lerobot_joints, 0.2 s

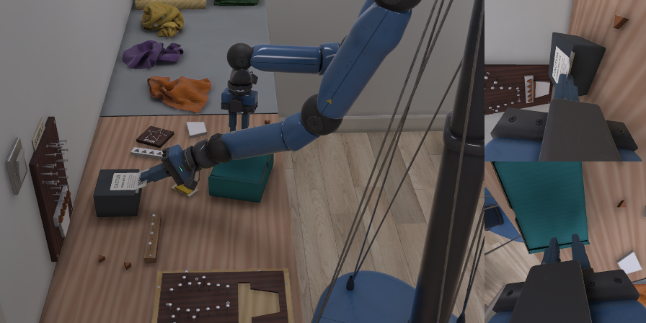R joints -23 16 80 8 -93 -71, 495 -3 122, -1 14 -99, 100 9 0, 24. L joints -7 17 48 -89 -24 11, 677 236 87, 86 31 -40, -38 -14 -91, 0. Torso joints 843. Base. Camera -52 1534 1173, 27 -77 -58, -95 -32 -1
{"right_j1.pos": -23.4, "right_j2.pos": 16.0, "right_j3.pos": 79.7, "right_j4.pos": 7.6, "right_j5.pos": -93.1, "right_j6.pos": -71.1, "right_grip.pos": 25, "left_j1.pos": -6.9, "left_j2.pos": 16.5, "left_j3.pos": 47.5, "left_j4.pos": -89.2, "left_j5.pos": -24.2, "left_j6.pos": 10.6, "left_grip.pos": 0, "t1.pos": 842.8, "forward.pos": 0.0, "left.pos": 0.0, "turn_left.pos": 0.0}

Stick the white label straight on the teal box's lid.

{"right_j1.pos": -23.5, "right_j2.pos": 15.8, "right_j3.pos": 80.1, "right_j4.pos": 7.6, "right_j5.pos": -93.2, "right_j6.pos": -71.1, "right_grip.pos": 25, "left_j1.pos": -7.1, "left_j2.pos": 13.9, "left_j3.pos": 54.4, "left_j4.pos": -79.4, "left_j5.pos": -24.8, "left_j6.pos": 0.1, "left_grip.pos": 0, "t1.pos": 842.7, "forward.pos": -0.1, "left.pos": -0.2, "turn_left.pos": 0.0}
